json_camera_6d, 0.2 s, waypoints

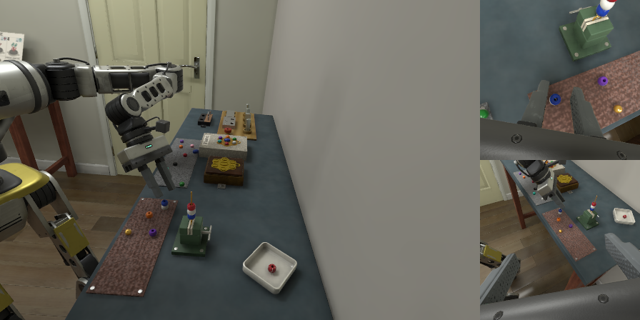R -371 15 253, 43 15 89, 90 4 -44, 110. L -184 71 613, 42 90 12, -56 36 -75, 29. Camera 442, 9 -87 -48
{"right": {"position": [-0.371, 0.015, 0.253], "rotation": [0.099, -0.988, 0.119, 0.895, 0.036, -0.444], "gripper": 0.110}, "left": {"position": [-0.184, 0.071, 0.613], "rotation": [0.717, -0.246, -0.652, -0.558, 0.358, -0.749], "gripper": 0.029}}

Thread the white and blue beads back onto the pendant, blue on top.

{"right": {"position": [-0.371, 0.015, 0.253], "rotation": [0.098, -0.988, 0.119, 0.895, 0.036, -0.445], "gripper": 0.110}, "left": {"position": [-0.187, 0.078, 0.619], "rotation": [0.725, -0.237, -0.647, -0.553, 0.361, -0.751], "gripper": 0.029}}
